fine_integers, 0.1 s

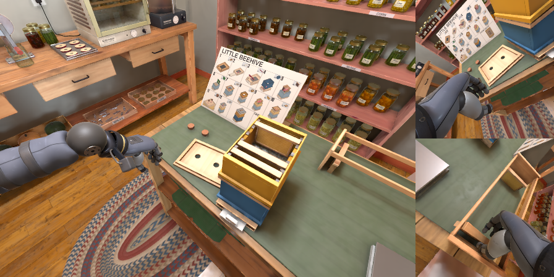R 282 -755 895, -28 -24 -93, 66 66 -37, 13, tips 15 27 124, 15 67 125, 7 43 74, -10 40 66, -21 39 60. L 501 128 934, 0 0 -100, -71 71 0, 24, tips 15 -27 124, 21 -66 125, 4 -66 125, -12 -67 122, -28 -68 109. Base. Camera 130 -10 1421, 69 -8 -72, -12 -99 0
28214,-75455,89520,-11327,-26997,4949,1350,1528,2681,12402,1546,6734,12550,659,4328,7425,-987,3984,6574,-2113,3918,5960,50066,12777,93429,-12031,29007,-12,2357,1466,-2730,12444,2120,-6587,12505,363,-6586,12504,-1242,-6690,12171,-2798,-6825,10920,0,0,0

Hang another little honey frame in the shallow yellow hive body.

28710,-75119,89793,-10363,-27933,3777,1350,1542,2663,12405,1540,6634,12544,655,4336,7444,-993,3974,6568,-2165,3948,5949,50074,12794,93417,-12032,29009,-13,2322,1465,-2758,12438,2118,-6591,12504,365,-6590,12501,-1239,-6660,12168,-2791,-6783,10917,-4,-1,-3
